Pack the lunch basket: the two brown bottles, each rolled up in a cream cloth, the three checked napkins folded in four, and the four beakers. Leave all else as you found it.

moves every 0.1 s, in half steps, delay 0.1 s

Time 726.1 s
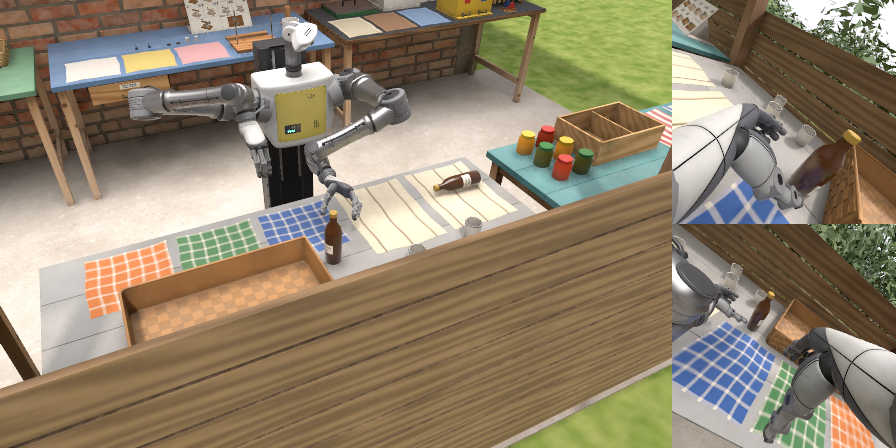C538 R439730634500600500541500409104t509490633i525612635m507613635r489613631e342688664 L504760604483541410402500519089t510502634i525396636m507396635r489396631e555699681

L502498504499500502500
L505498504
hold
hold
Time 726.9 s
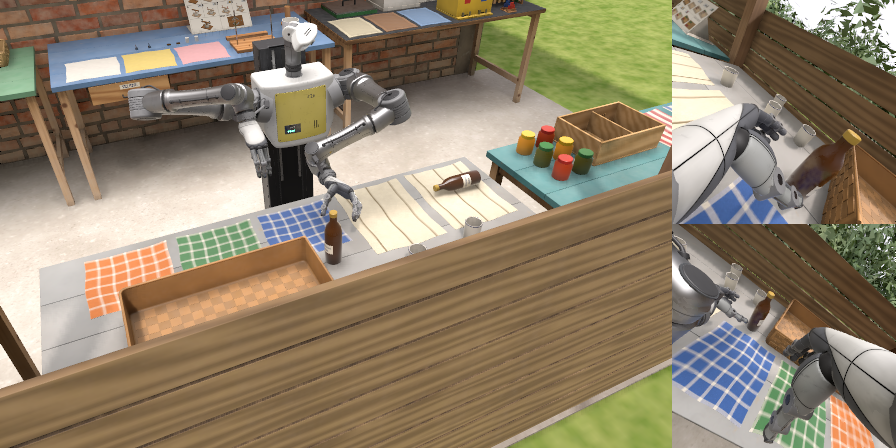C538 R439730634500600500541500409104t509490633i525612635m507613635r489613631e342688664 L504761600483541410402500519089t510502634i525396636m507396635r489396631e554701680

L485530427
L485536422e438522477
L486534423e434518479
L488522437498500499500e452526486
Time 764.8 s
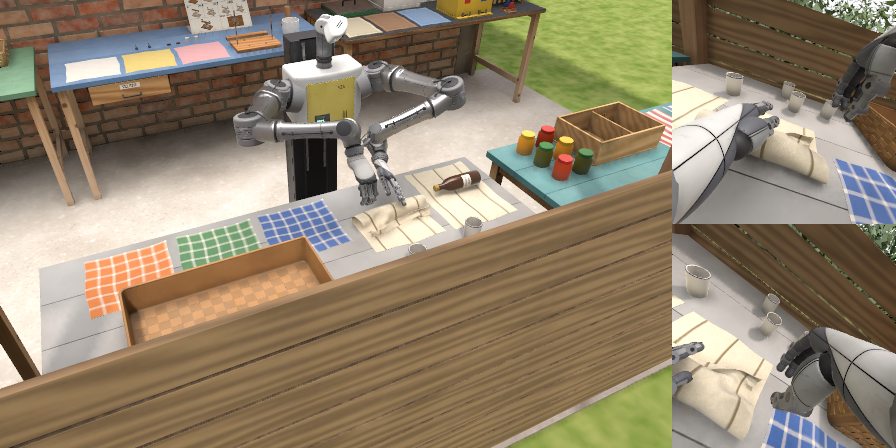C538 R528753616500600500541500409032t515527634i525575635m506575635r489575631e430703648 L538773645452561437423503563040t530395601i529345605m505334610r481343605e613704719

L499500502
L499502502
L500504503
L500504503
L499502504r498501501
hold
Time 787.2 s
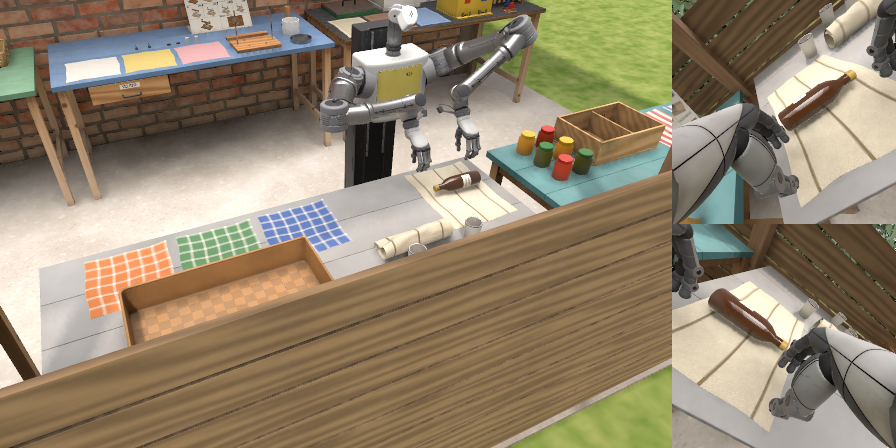C538 R587773699500600500541500409049t513518634i525584635m506584635r489584631e501709681 L635772720500600500459500591048t514480633i525416635m506415635r488415632e685665769

R499528504 L496530505t500493500i500505500m500504500
R499528504500498500500 L497530503t499506502i500498501m500500501
R499528504 L499528504t499504501
R497528503 L499528504
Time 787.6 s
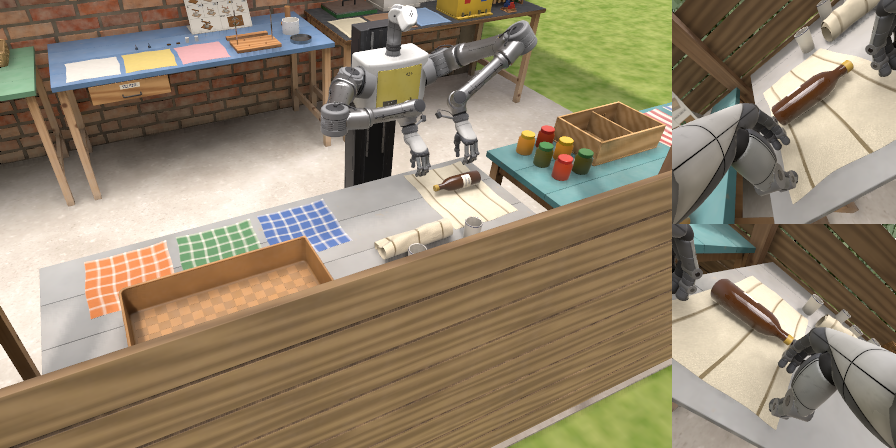C538 R587779699500600500542500409049t513518634i525584635m506584635r489584631e502713680 L635779720500600500459500591047t514480634i524417636m506417635r488415632e685670764

R497528503 L499528504
R500526503 L499528502
R500522503 L499522502
R499516502 L500516503
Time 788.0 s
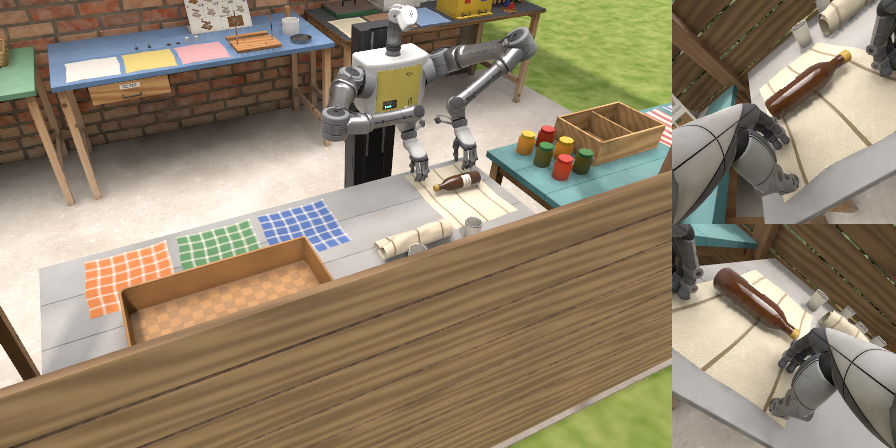C538 R587784699500600500541500409049t513518634i525584635m506584635r489584631e502717680 L635785720500600500459500591049t513482634i524417636m506417636r488415632e684674761

hold
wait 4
R502498501
hold
hold
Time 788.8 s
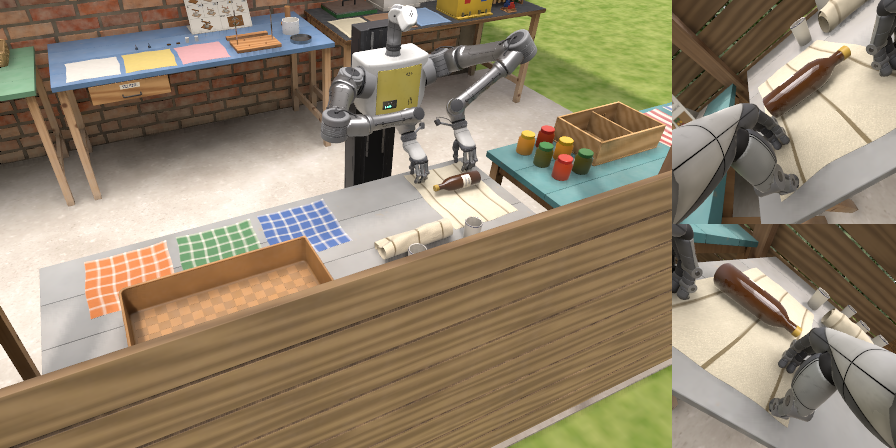C538 R587785699500600500541500409049t513518634i525584635m506584635r489584631e502718680 L635786721500600500459500591049t513482634i524417636m506417636r488415632e685675760

hold
L499500502
R500500503 L499502502
R500502503 L499504502
L500506503
L500506503
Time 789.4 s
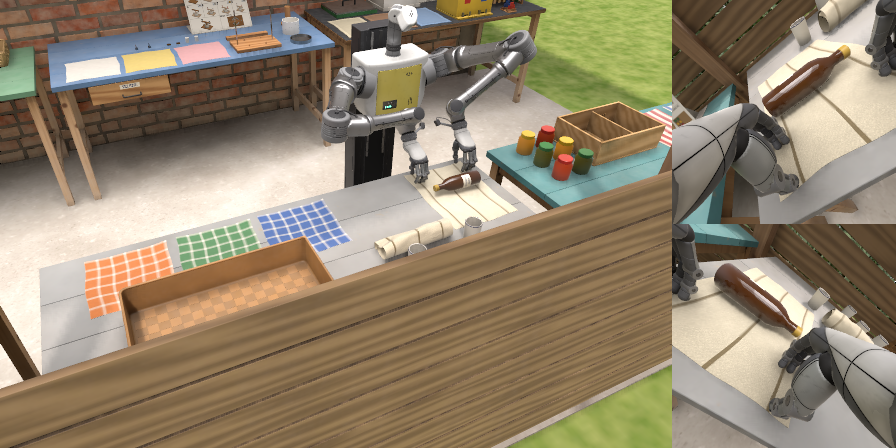C538 R587786699500600500541500409049t513518634i525584635m506584635r489584631e502718680 L635786721500600500459500591049t513482634i524417636m506417636r488415632e685676760

R500500500 L499504502
R500502500 L499506502m500499500
hold
R500500503 Li501499500
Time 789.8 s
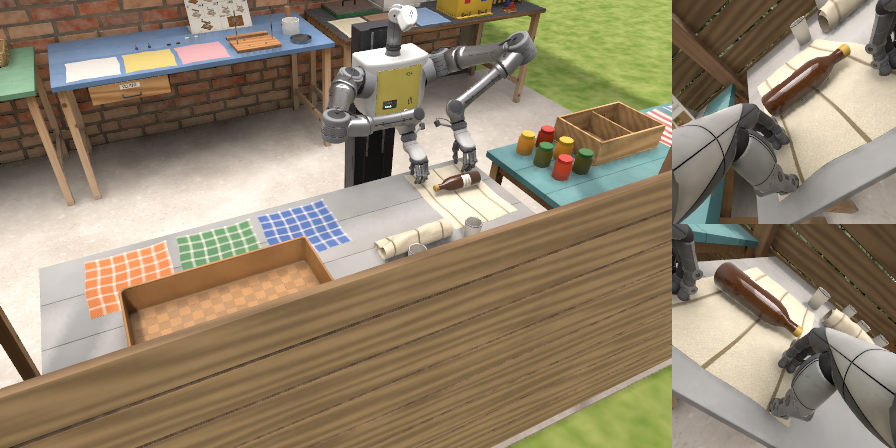C538 R587786699500600500542500409049t513518634i525584635m506584635r489584631e502718680 L635787720500600500459501591049t513482634i524417636m506417635r488415632e685677759

R500500503 L500504503i501499499
R500502503 Lm501499500
hold
R499502502
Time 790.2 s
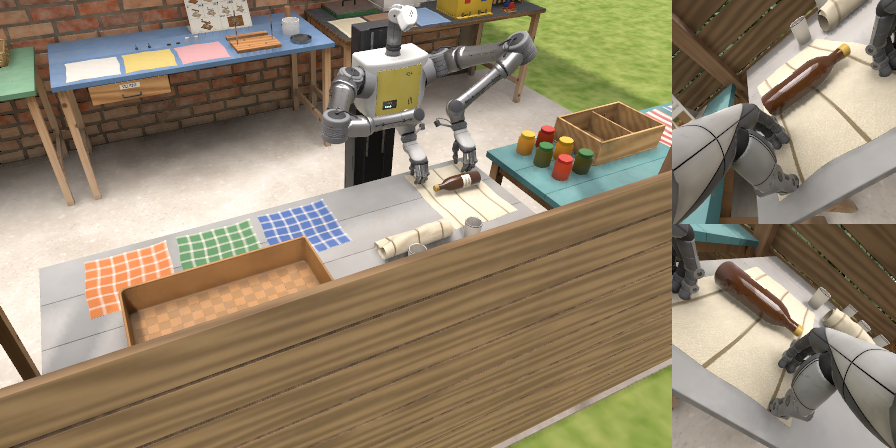C538 R587787699500600500542500409049t513518634i525584635m506584635r489584631e502719680 L635787721500600500459500591049t513482634i525416635m507416635r488415632e685676760

Li500500501m500499501
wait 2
R500502500t501504500i500497500m500497500r500497500 Lt501497500i500503500m500503500r500504500
Rt501506500i500495500m500496500r500495500 L500506500t501495500i500505500m500505500r500506500
Rm500496500 Li500506500
Rt501505500i500495500m500496500r500495500 Lt501495500i500506500m500505500r500506500
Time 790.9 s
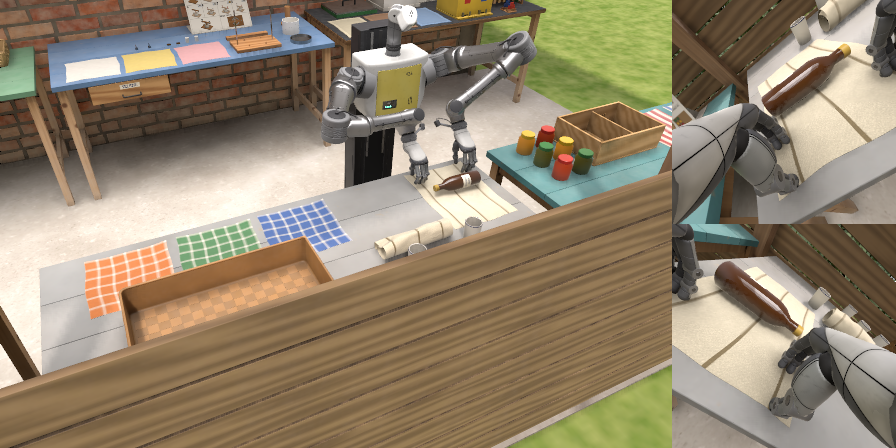C538 R587787699500600500542500409044t514521634i525581635m506581635r489581631e502719680 L635787720500600500459500591045t513480634i525419636m507420635r489420632e685677760

Rt501504500i500495500m500496500r500495500 L500504503t501495500i500506500m500505500r500506500
Rt501504500i500495500m500496500r500495500 Li500506500m500505500r500506500
Rt501504500i499495500m500496500r500495500 Lt501495500i499507500m500505500r500506500
Rt501504500i499495500m500496500r500495500 Lt501495500i499507499m500505500r500506500
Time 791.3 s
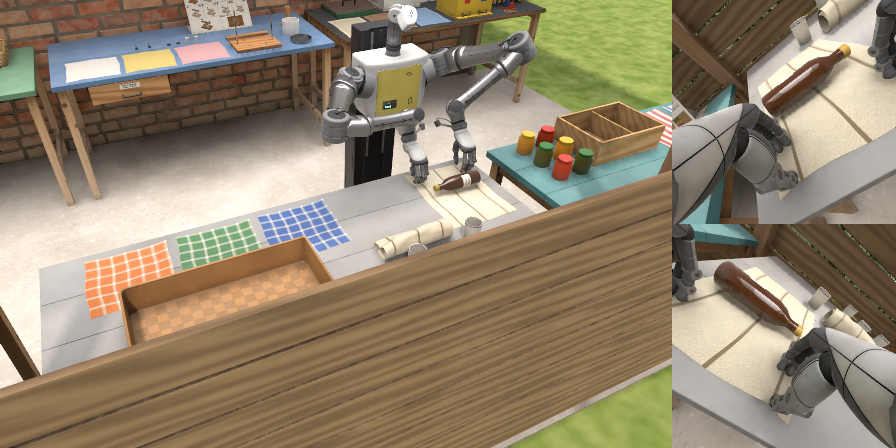C538 R587787699500600500542500409036t514524634i525577636m506576635r489575631e502719680 L635787720500600499459501591036t514476634i526423636m507426635r489427632e685676760

Rt501504500i500494500m500496500r500496500 Lt501495500i499508499m500505500r500506500
Rt501505500i500494500m500496500r500495500 L499506504t501495500i500508499m500505500r500506500
Rt501505500i500493499m500496500r500495500 Lt501495500m500505500r500506500
Rt501505500i499493499m500496500r500495500 Lt501494500i500506500m500505500r500506499
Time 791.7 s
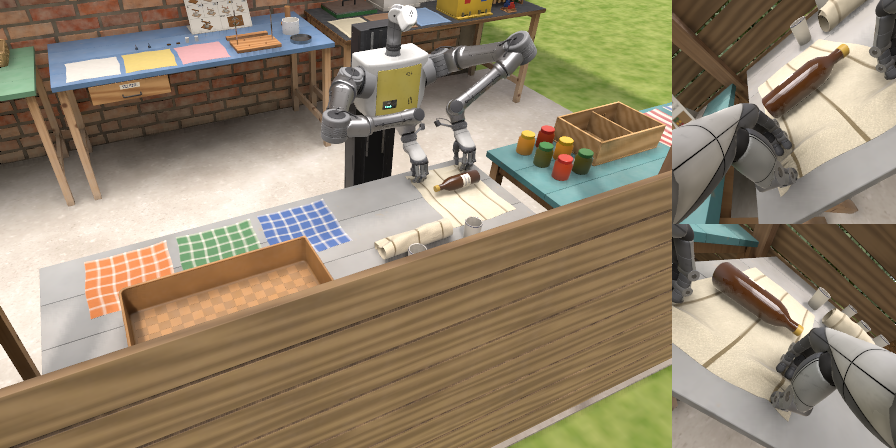C538 R587786699500600500542500409027t515529634i525572636m506571635r489569631e502719680 L635787720500600500459500591026t515472635i525429636m507432635r489435632e685676760

Rt501505500i499493499m500496500r500495500 L500504500t501494500i500506500m500505500r500506499
Ri500495500m500496500r500495500 Lt501493500i499506500m500505500r500506500
Rt501505500i500496500m500496500r500495500 Lt501494500i499507499m500505500
Rt501505500i500496500m500495500r500495500 Lt501494500i500508499m500505500r500505500
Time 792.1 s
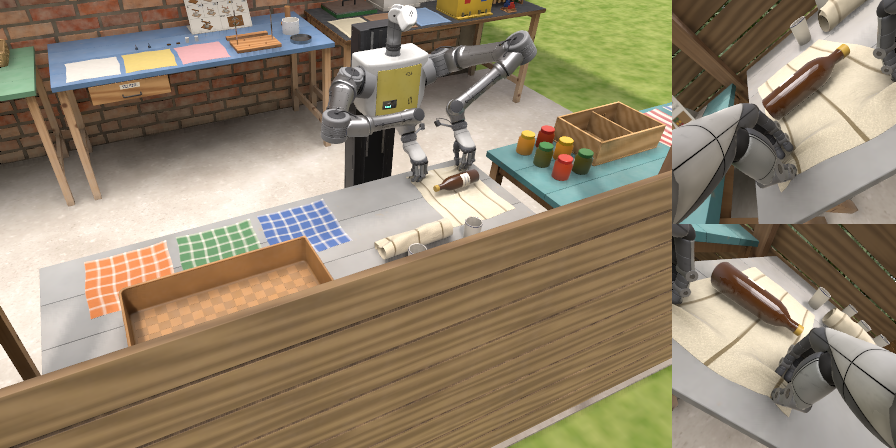C538 R587787699500600500542500409016t516533634i525565635m506566635r489562631e502719680 L635786720500600500459500591014t516466635i525433636m507438635r489442631e685676760

Rt501505500i500495500m500495500r500495500 Lt501494500i500502499m500505500r500506500
Rt501506500i500495500m500495500r500495500 Lt501493500m500506500
Rt501506500i500495500m500495500r500495500 Lt501492499m500506499
Rt501506500i500494500m500495500r500495500 Lt501497499m500506499
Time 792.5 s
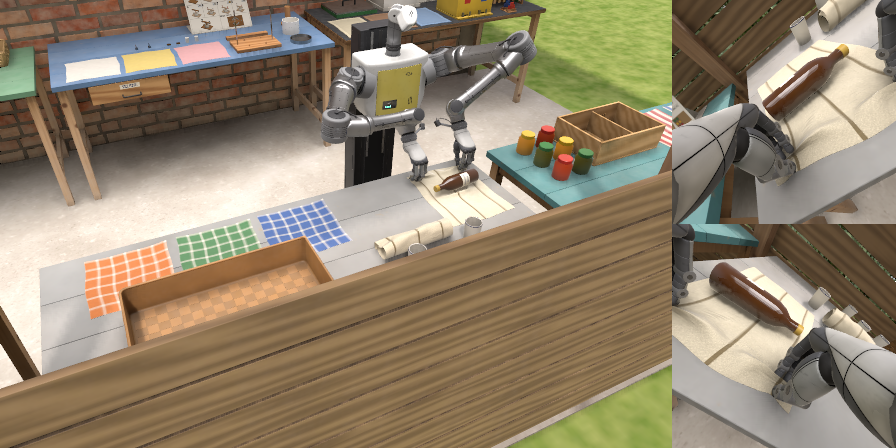C538 R587786699500600500542500409006t516538635i525560636m506560635r489556631e502718680 L635786720500600500459500591006t516462636i525436635m507444636r489448632e685676760

Rt501507500i500494500m500495500r500496500 Lt502484495i499508498m499504498r500498500
Rt501503499i500493498m500494499 L502504501t503472489i498515495m499507496
R499504502i499493498m500493499 Lt505463482i497519492m499510494
Rt501511497m500497498 Lt504466482
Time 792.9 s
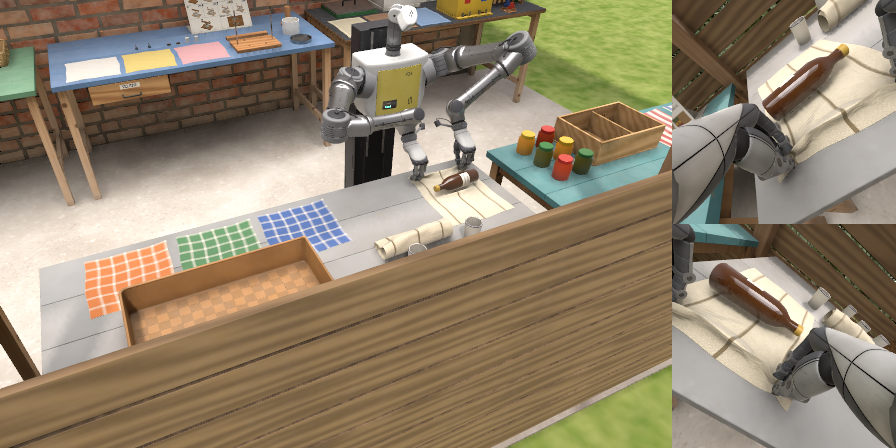C538 R587786699500600500542500409000t517540636i526555636m507557636r489551631e502718680 L635787720500600500459500591000t517456634i525440635m507444636r489447632e685676760

R499502502t503525492i497489496m499495497 L500504503t504467483
Rt505537484i495483492m499491494 Lt504467483
Rt505539481i494480490m499489494 Lt504467483r500501500
R500504500t505538481 Lt504467483
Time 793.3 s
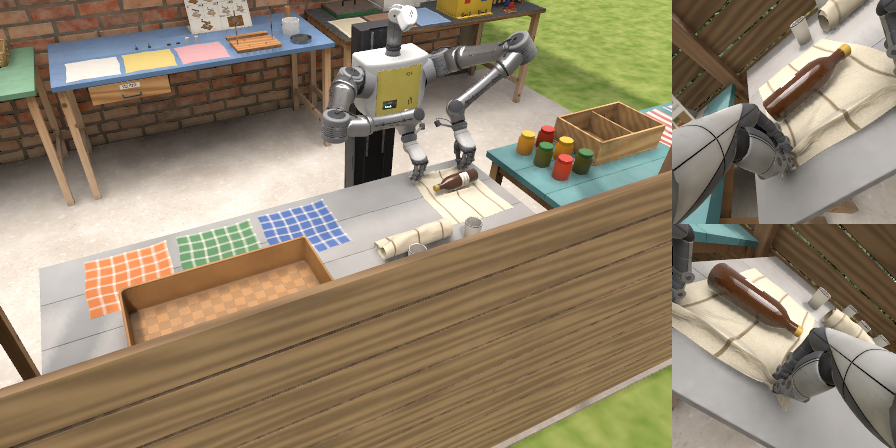C538 R587786699500600500542500409000t517543635i526554636m506555635r489551631e502718680 L635787720500600500459500591000t518455634i525440634m508444636r489447632e685676760

Rt505537481 L499506502t504467483
Rt505537481 Lt504467483
Rt505537481 L500504500t504467483
R500502500t505537481 Lt504467483
R500504497t505537481 Lt504467483
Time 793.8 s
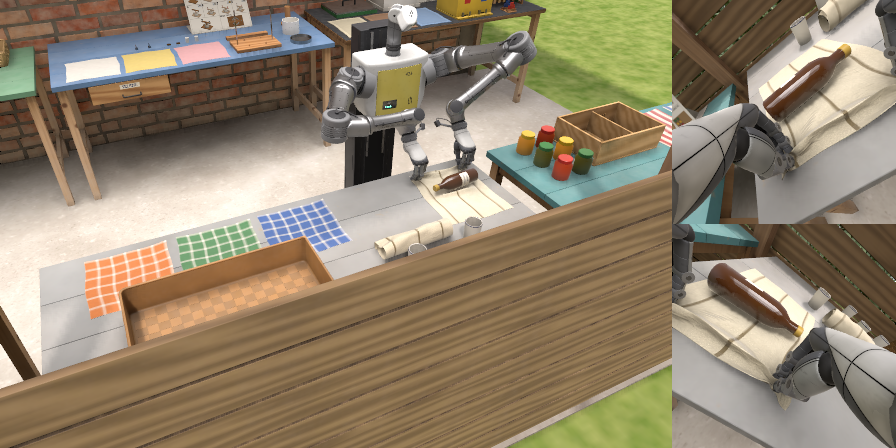C538 R587786699500600500542500409000t517544635i526555636m505555635r489551631e502718680 L635787720500600500459500591000t518455634i525441634m508444636r489448632e685677760

Rt505537481 L500506500t504467483
Rt505537481 L501506498t504467483
R500502500t505537481 L501504498t504467483
R500502497t505537481 Lt504467483
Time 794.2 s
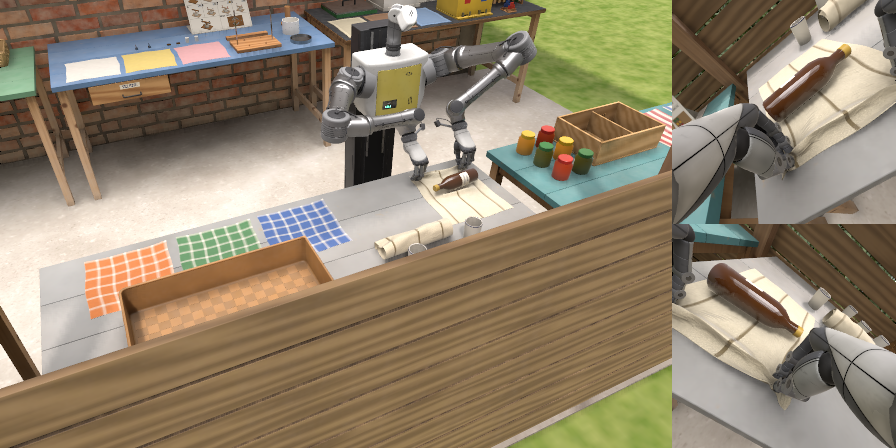C538 R587786699500600500542500409000t517544635i526555636m505555635r489551631e502718680 L635787720500600500459500591000t518455634i525441634m508444636r489448632e685677760

R500504497t505537481 Lt504467483
Rt505537481 L503504500t504467483i497516493
Rt505537481 Lt504467483
Rt505537481 L501506498t504467483
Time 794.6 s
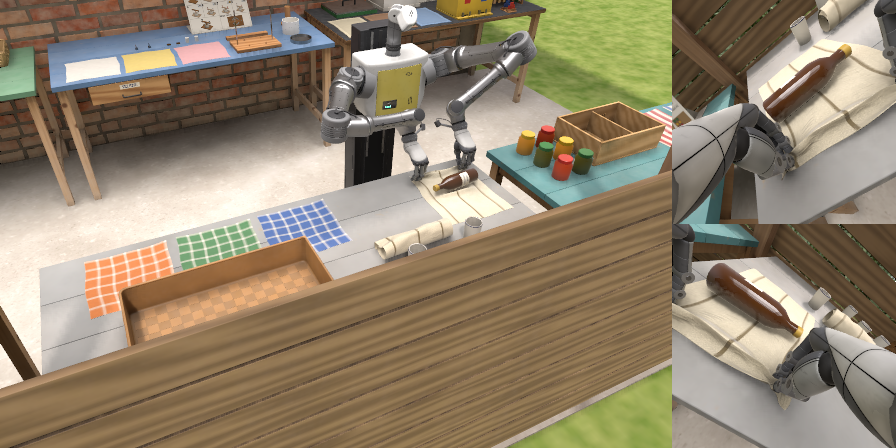C538 R587786699500600500542500409000t517544635i526555636m505555635r489551631e502718680 L635787720500600500459500591000t518455634i524441634m508444636r489448632e685677760

R501504498t505537481 Lt504467483
Rt505537481 Lt504467483
Rt505537481 L502504501t504467483
Rt505537481 Lt504467483
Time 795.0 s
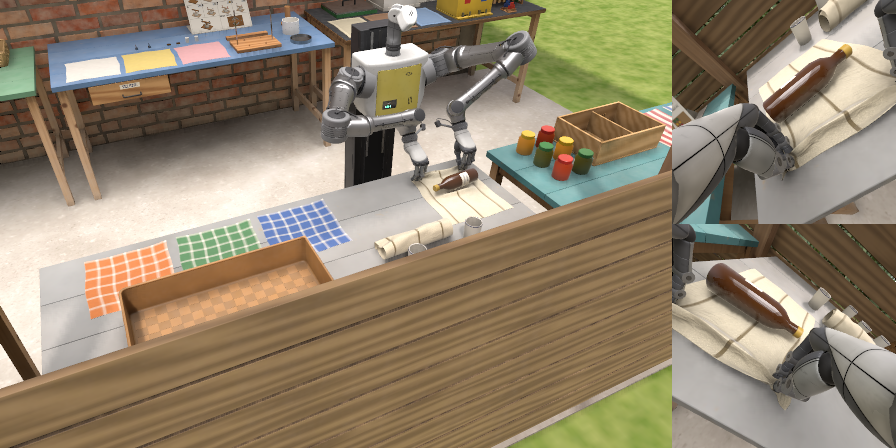C538 R588786698500600500542500409000t517544635i526555636m505555635r489551631e502718680 L635787719500600500459500591000t518455634i524441634m508444636r489448632e685677760

Rt505537481 Lt504467483
Rt505537481 L502506501t504467483
R498502499t505537481 Lt504467483
Rt505537481 Lt504467483
Rt505537481 Lt504467483
Rt505537481 Lt504467483
Rt505537481 Lt504467483
Rt505537481 Lt504467483
R500498500t505537481 L500500500t504467483
R501490498t505537481 L501492498t504467483
R501478496500502500500t505537481 L503480497t504467483
R502464494t505537481 L504464495t504467483
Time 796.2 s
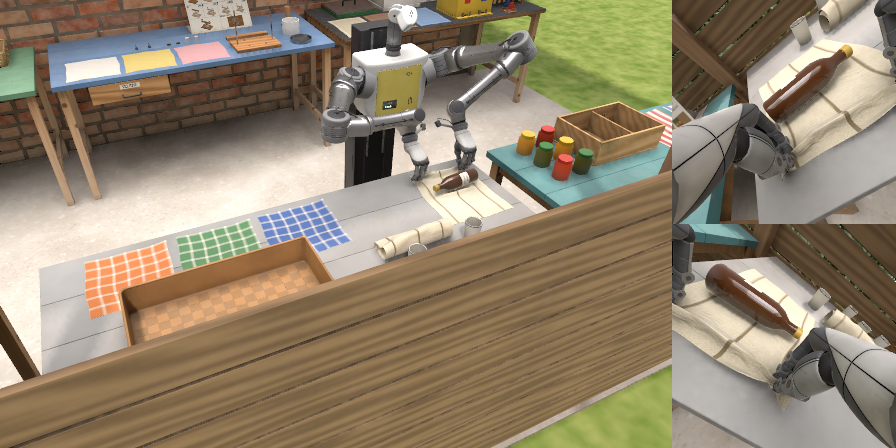C538 R588785698500600500542500409000t517544635i526555636m505555635r489551631e502717680 L635786719500600500459500591000t518455634i524441634m508444636r489448632e685675761

R505458491t505536481 L504456493502498501500t504467483
R506458487502500501500t505536481 L505458488t504467483
R507460482503500503500t505536481 L507462482503500503500t504467483
R510462479506500502500t505536481 L510464479506502502500t504467483
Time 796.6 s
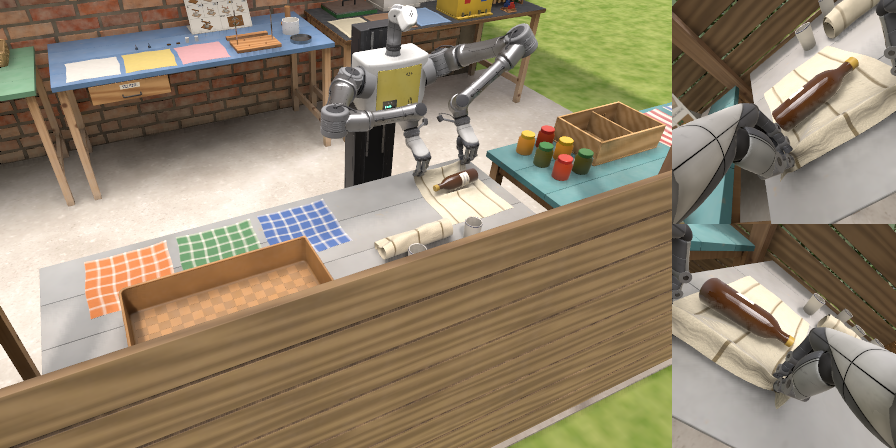C538 R589777695499600501541501409000t517544635i526555636m505555635r489551631e501711680 L636778717500600501458499591000t518455634i524441634m508444636r489448632e686669766

R511466478506500502500t505536481 L511464478507500504500t504467483
R511468475507500504500t505536481 L512466473507500504500t504467483
R513470472507500504500t505536481 L513470472507500504500t504467483e503488515
R513472469509500502500t505536481 L515474470507500504500t504467483e502492510
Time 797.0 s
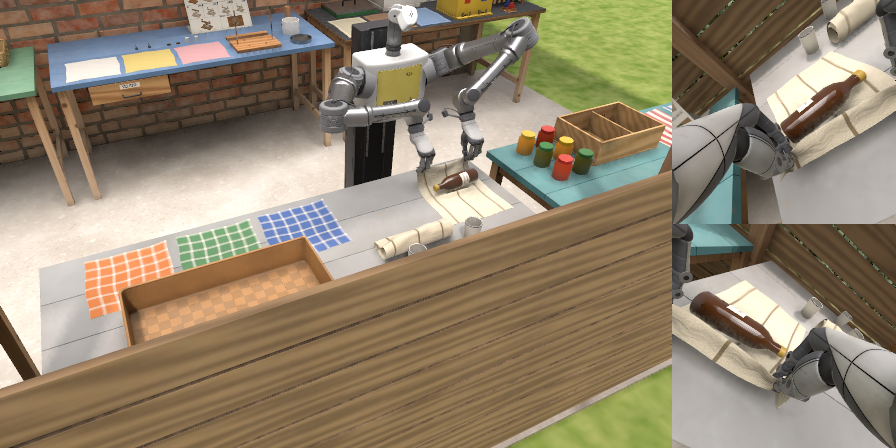C538 R591771690497600506541507409000t517544635i526555636m505555635r489551631e501708681 L639771711497600506459493591000t518455634i524441634m508444636r489448632e687666771

R514476468509500502500t505536482 L516476469507500504500t504467483
R516480466507500504500t505536482 L516480466506500505500t504467483
R517484465506500502500t505536482 L517484465507500504500t504467483
R517488465506500502500t505536482 L518486463507500504500t504467483
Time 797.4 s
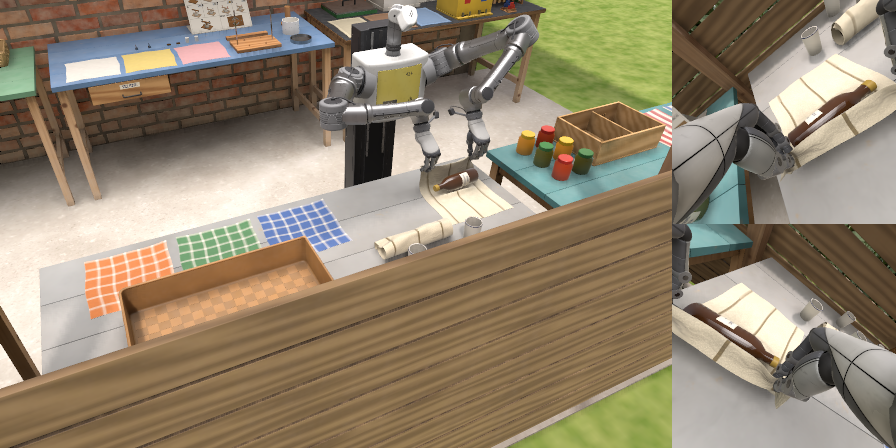C538 R594766683494599512541513410000t517544635i526556636m505555635r489551631e502706681 L642767705494599512459487590000t518455634i524441634m508444636r489448632e688666772

R515490463507500504500t505536482 L515490463507500504500t504467483
R515492463507500504500t505536482 L517492462506500505500t504467483
R516494466506500502500t505536482 L517494467505500504500t504467483
R512496476504502501500t505536482 L512496476503500503500t504467483
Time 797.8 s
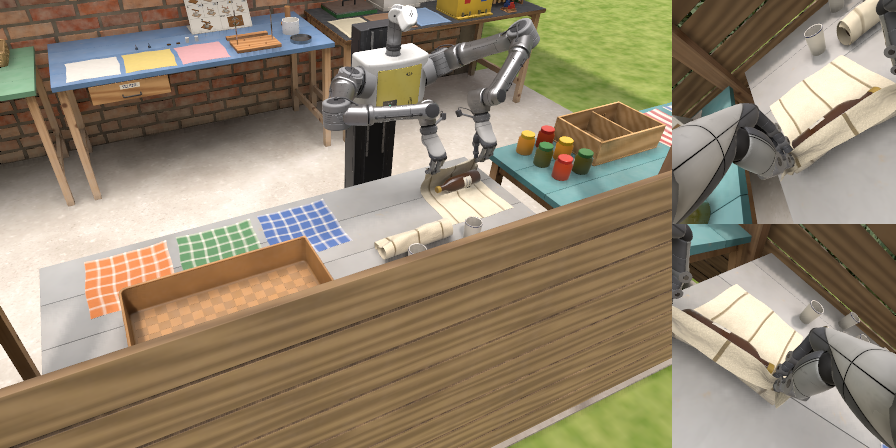C538 R597764675492598517540519410000t518545635i526556636m505555635r489551631e504707680 L645765697492598517459481589000t518455634i524441634m508444636r489448632e689669770

R506496487t505536482 L506498487502500501500t504467483
R501498496500500500500t505536482 Lt504467483
Rt505536482 L499498502500500500500t504467483
Rt505536482 Lt504467483
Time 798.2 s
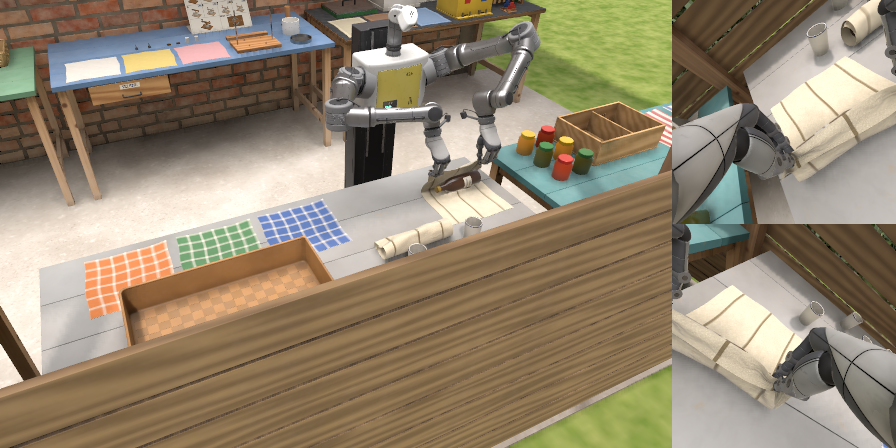C538 R599764673491598519540521411000t518545635i526556636m505555635r489551631e505707680 L647764694491598519460479589000t518455634i524441634m508444636r489448632e689670769

Rt505536482 Lt504467483
Rt505536482 Lt504467483
R499498502t505536482 Lt504467483
Rt505536481 Lt504467483
R501498498t505536481 L501498498t504467483
R504498493502500501500t505536481 L505498491501500498500t504467483
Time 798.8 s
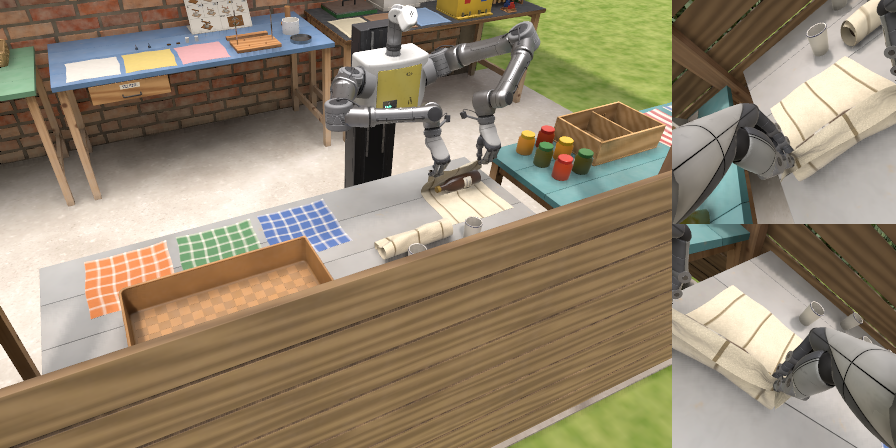C538 R599764673491598519540521411000t518545635i526556636m505555635r489551631e505707680 L647765694491598519460479589000t518455634i524441634m508444636r489448632e689670769

R509500484t505536481 L507500482503500500500t504467483
R511502475504500501500t505536482 L511502475504500501500t504467483e494512482
R513504472504500501500t505536482 L513504472t504467483
R513504472504500501500t505536481 L512504471503500503500t504467483
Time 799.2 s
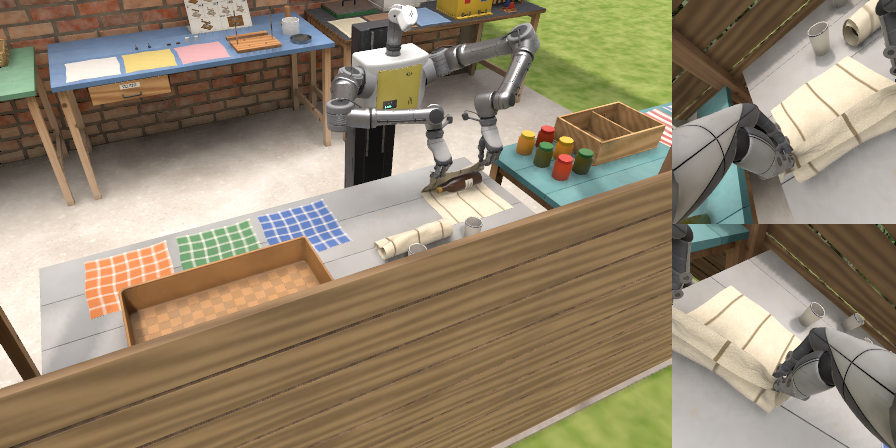C538 R601764669490597521540523411000t518545635i526556636m505555635r489551631e508708680 L649765690491597521460477589000t518455634i524441634m508444636r489448632e688672766

R512506473504500501500t505536481 L512504471503500503500t504467483
R512508473504500501500t505536481 L513504472504500501500t504467483
R512510473504500501500t505536481 L513508472504500501500t504467483
R513510472503500503500t505536482 L513508472504500501500t504467483
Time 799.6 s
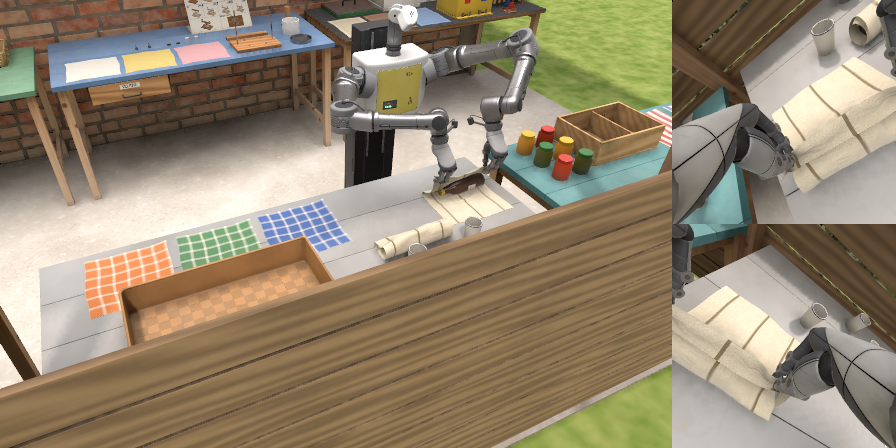C538 R603766663489596525539527412000t518545635i526556636m505555635r489551631e512710679 L651766684490596524460473588000t518455634i524441634m508444636r489448632e688676763

R512512473506500502500t505536482 L512510473506500502500t504467483
R512512473506500502500t505536481 L512512473506500502500t504467483
R511516475506500502500t505536481 L511518475506500502500t504467483
R511518478506500502500t505536481 L511520478505500504500t504467483
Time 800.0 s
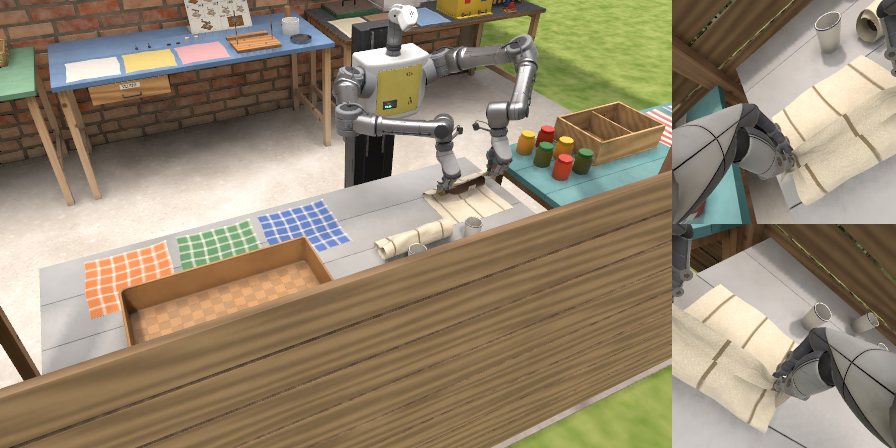C538 R606769657487595529539532414000t518545635i526556636m505555635r489551631e517712679 L654769678488595529461469586000t518455634i524441634m508444636r489448632e687682758

R510520479t505536481 L510522479503500503500t504467483
R510522482t505536481 L510522482502500501500t504467483
R506524484t505536481 L509524484t504467483
R506526487500500500500t505536481 L507524485t504467483
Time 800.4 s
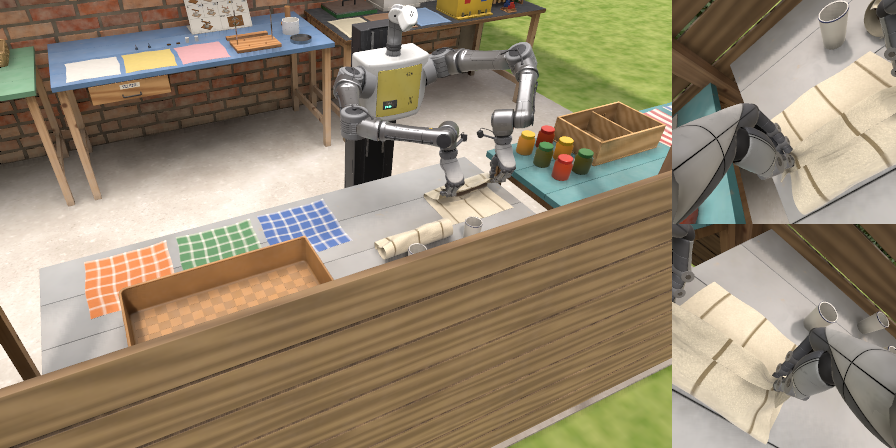C538 R608774652486594531539534414000t518545635i526556636m505555635r489551631e520715679 L656774673486594531461466586000t518455634i524441634m508444636r489448632e686688755

R505524488t505536481 L505522488t504467483
R504518493t505536481 L504518493t504467483
R500510497t505536481 L500510497t504467483
Rt505536481 L500504500t504467483m497513494
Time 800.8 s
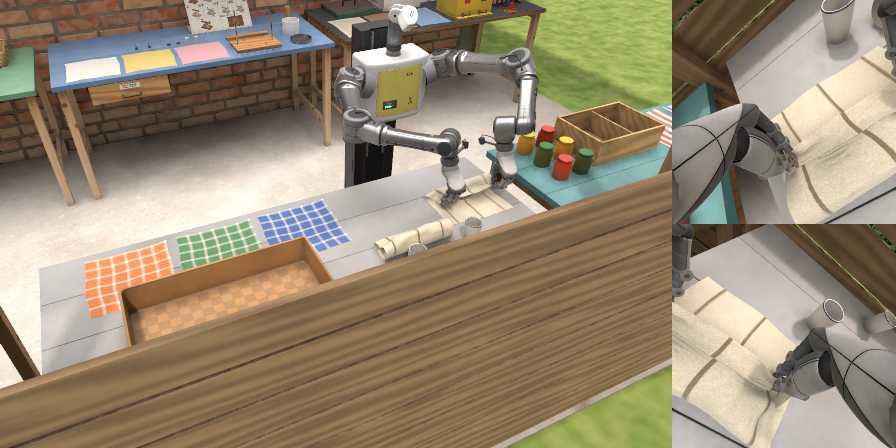C538 R609778650486594532539535414000t518545635i526556636m505555635r489551631e522718679 L657778671486594531461466586000t518455634i524441634m508444636r489448632e685691753

Rt505536481 Lt504467483
Rt505536481 Lt504467483
Rt505536481 Lt504468483
Rt505536481 Lt504468483m502510494
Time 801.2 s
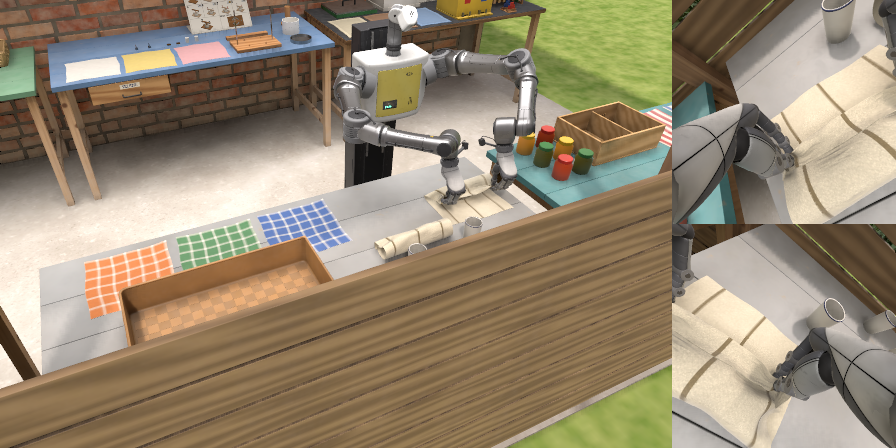C538 R609779650486594531539534414000t518545635i526556636m505555635r489551631e522718679 L657779671486594531461466586000t518454634i524440635m504446635r489448632e685691753

R502498501t504531484i495481491m500493496r500502500 L499498502t503472486i498514494m502508495r500498500
R501500498t501512493i498497498m501503499r500511501 L498500499t500490494i500503497m501496498r500492500
R503502497t498489499i499512499m501515500r500517501 L501502496t498511500i501490500m501484500r500478502
R502502494t497481500i500517499m501514500r500519501 L502502494t497520501i500486501m501487500r500483501
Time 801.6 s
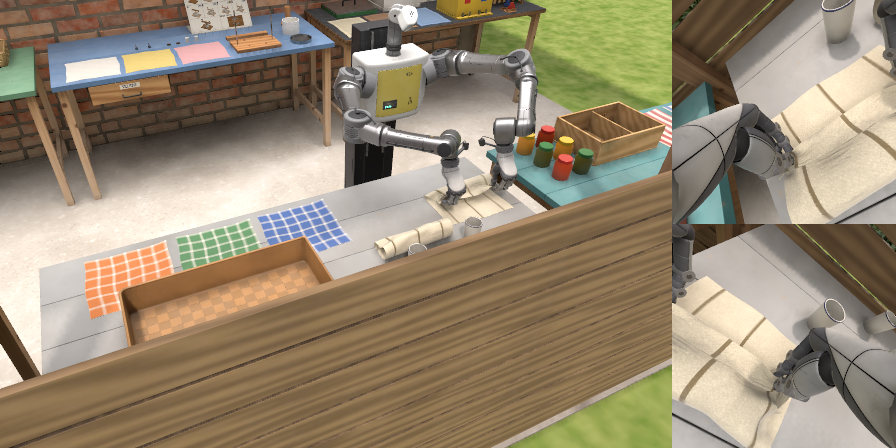C538 R610779649486594531539534414000t518545633i525560636m506560634r489561632e522718679 L657779670486594531461466586000t518454632i525438634m506440635r489438632e685692752

R502502494t496478501i500517499m501517501r500511499 L503502497t496523502i500486502m501484501r500491499
R502502494t498488501i500509500m500509501r500508499 L503502497t498512501i500493501m500492500r500495498
R503502497t499497500m500504500 L503502497500500500500r500496499
R503502497i500499500 L502500494t500499500
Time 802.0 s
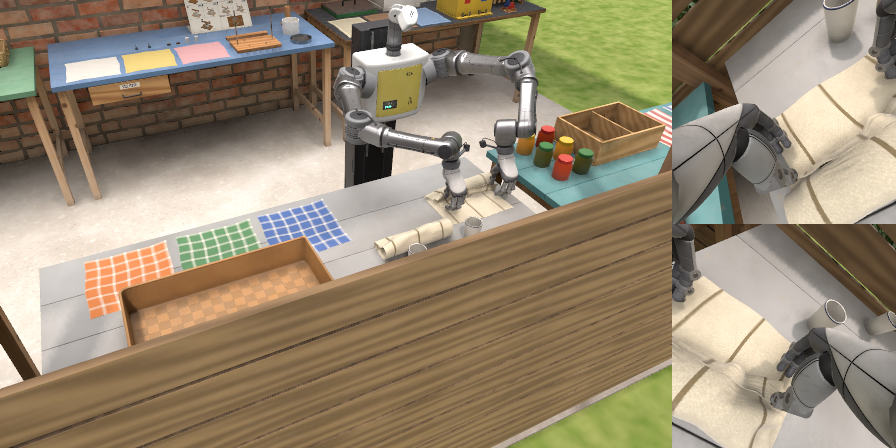C538 R610780648486594531539534414034t514526634i525575635m506575635r489575631e523718679 L658780669486594531461466586033t514474634i525425635m506425635r488426631e685693752

R501502496 L501502496
R501502496499500502500 L501502496
R501502496 L501502496
R504500495 L501502496
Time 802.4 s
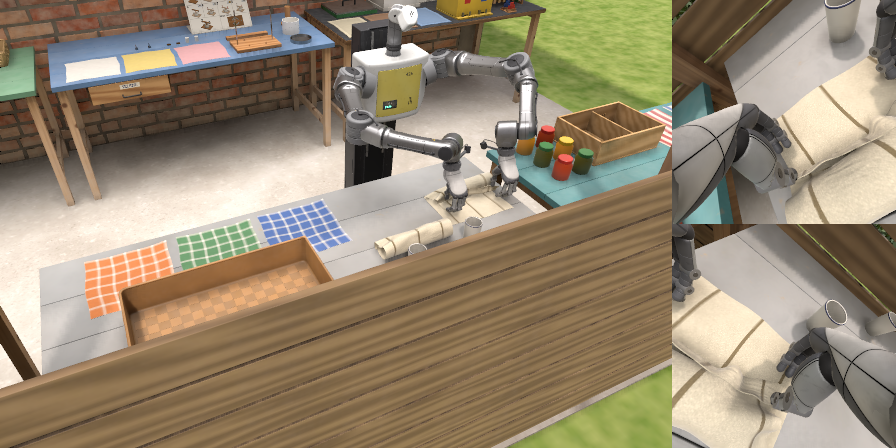C538 R611781646485594531538534414032t515526634i525575635m506575635r489576631e525719679 L659781667486594531461466586032t515473634i525425635m506425635r488425631e684694751

R503500497 L501502498
L500500500
hold
hold
R501484498497500497500 L503488497
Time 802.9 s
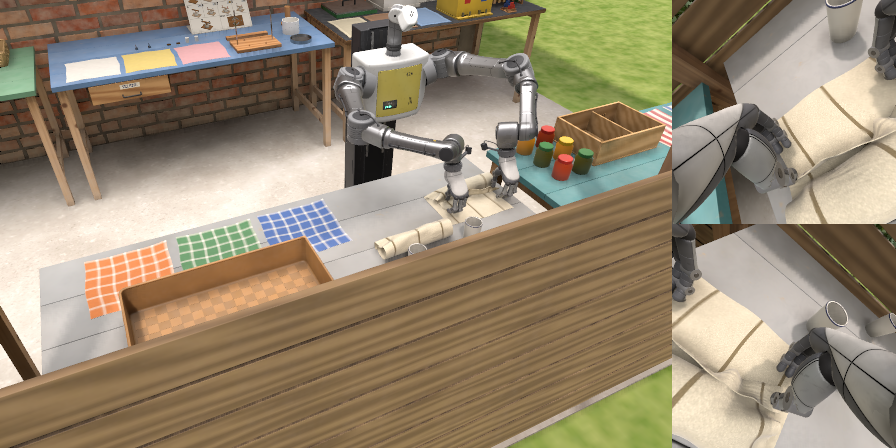C538 R611781646485594531538534414032t515526634i525575635m506575635r489576631e525719679 L659781667486594531461466586032t515473634i525425635m506425635r488425631e684695751

R504470493495500496500 L504476493496500499500
R503452490491500495500 L505460491493500496500
R501442493488500495500 L505452491490500497500e495476503
R496436499485500493500 L502446494488500495500
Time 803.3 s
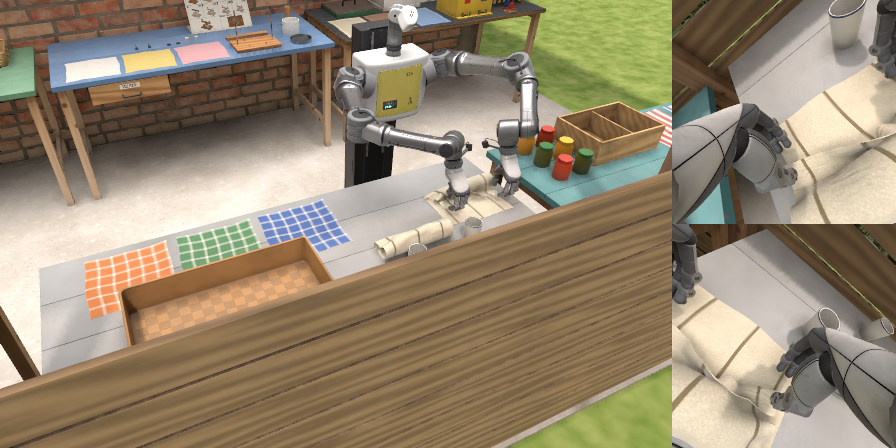C538 R612775644488596527539529413032t515526634i525575635m506575635r489576631e524715679 L660776665488595528461469587032t515473634i525425635m506425635r488425631e684691752

R489436504484500491500 L502446501487500494500
R478442508484500491500 L499444510485500493500
R468444513482500493500 L500446516484500494500
R460450516484500494500 L501450524482498493500
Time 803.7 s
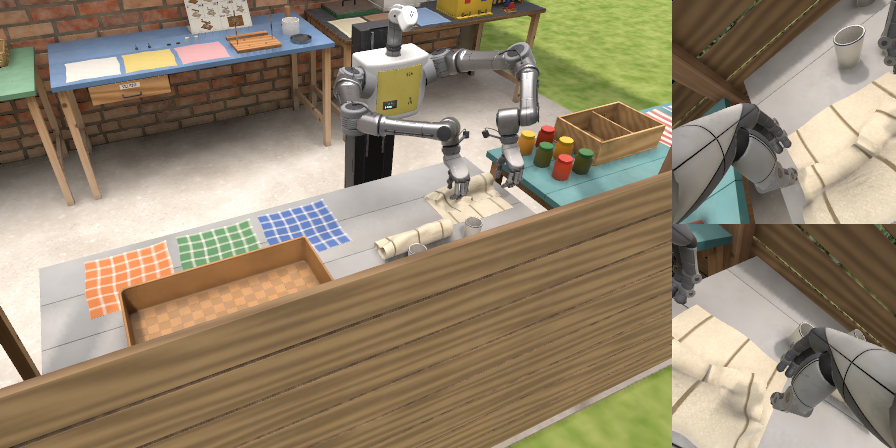C538 R609763644494599516540517410032t515526634i525575635m506575635r489576631e515708679 L660765664491598519460480589032t515473634i525425635m506425635r488425631e685682757

R455456519485500493500 L501452530484498491500
R449462523487500494500 L502454535484500491500
R449466523487500494500 L500458537484502491500
R459476520490500497500 L500470534487500494500
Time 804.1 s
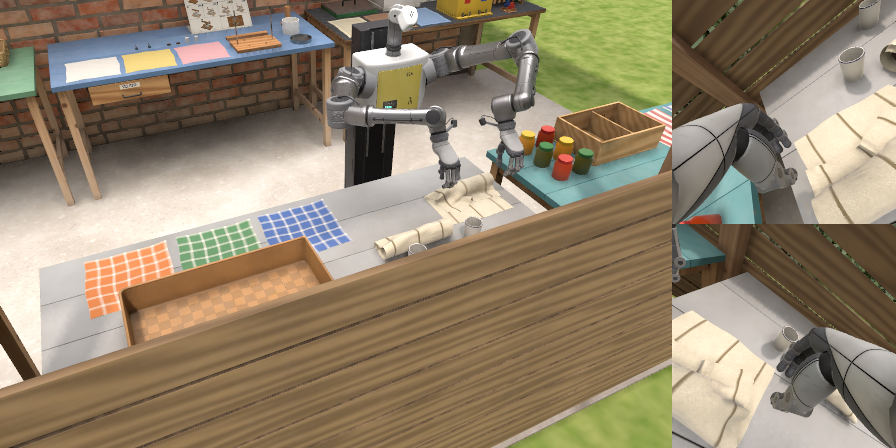C538 R600754647498600504541505409032t515526634i525575635m506575635r489576631e502702681 L661756670497600506459493591032t515473634i525425635m506425635r488425631e687672766

R470484517494500498500 L499480526491500495500e499474520
R485492508 L500490513
L499496504498500499500
R500500500500500500500
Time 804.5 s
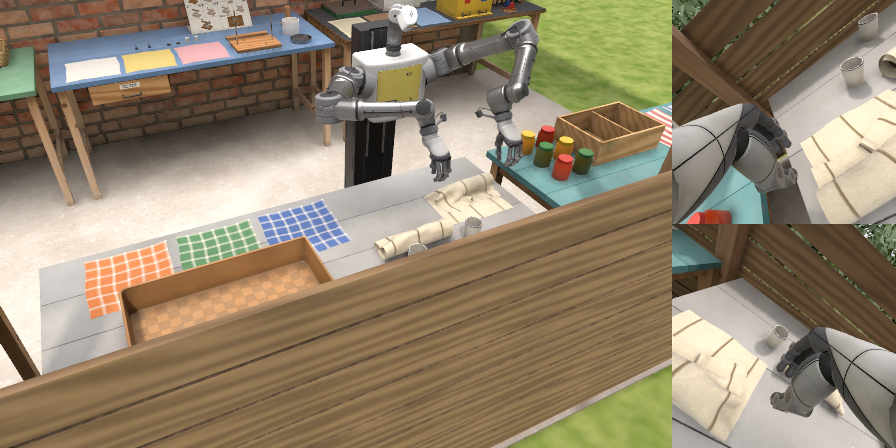C538 R595751650500600500541500409032t515526634i525575635m506575635r489576631e497701682 L661752674500600500459500591032t515473634i525425635m506425635r488425631e687668769

hold
hold
R499496504
hold
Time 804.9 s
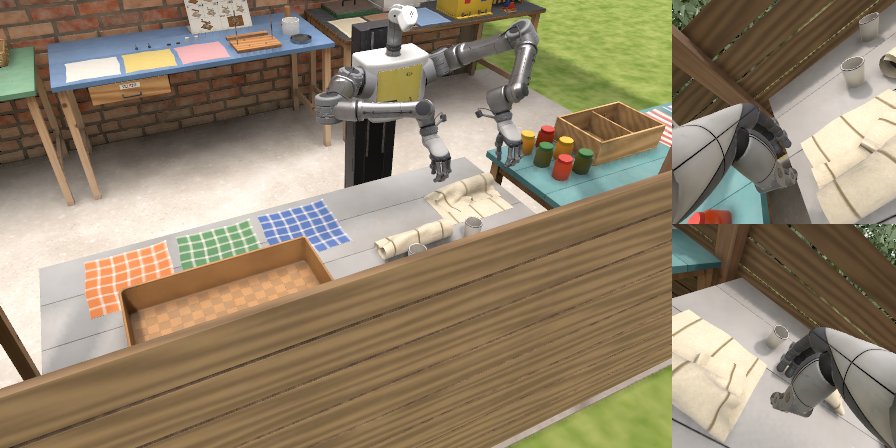C538 R595751649500600500541500409032t515526634i525575635m506575635r489576631e497701682 L661753674500600500459500591032t515473634i525425635m506425635r488425631e687668769

Lt500497500i500496501m500499500
Lt503484500i502476500m500485504r500494501
Lt508456492i503451492m500455503r499473502
Lt513435475i503433473m499427486r496442492
